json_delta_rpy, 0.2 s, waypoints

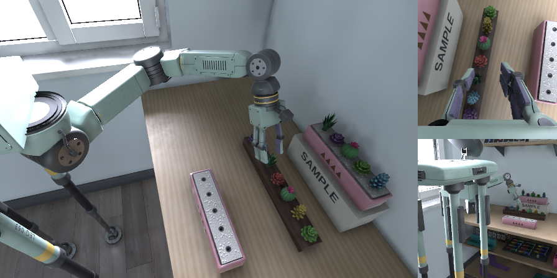R 766 -120 910, 7 -46 -88, -99 -15 0, 53. Base. Camera 447 -439 1423, 24 61 -75, 95 -32 4

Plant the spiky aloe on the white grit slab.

{"arm": {"position": {"x": 27.5, "y": 11.0, "z": -22.3}, "rotation": {"roll": -0.6, "pitch": -0.4, "yaw": 0.3}}, "base": {"forward": -0.5, "left": 0.3, "turn_left": 0.0}}
